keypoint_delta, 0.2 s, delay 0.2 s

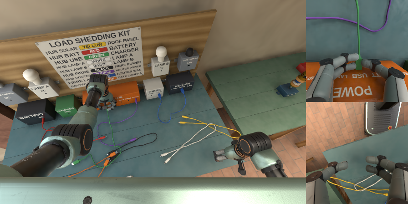R 337 739 149, 0 100 1, -100 0 0, 37, tips 0 -27 130, 12 26 131, -12 26 131. L -268 779 439, -8 100 -5, -97 -9 -22, 7, tips 0 17 130, 12 -4 135, -12 -9 134. Base. Head 0 58. Camera 817, 0 85 53, 100 0 0

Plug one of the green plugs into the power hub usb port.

R499500503496501498505501498t500500500i500500500m500500500 L498498504506500506493499503t500478484i500521482m500523484 B500500500 E499499
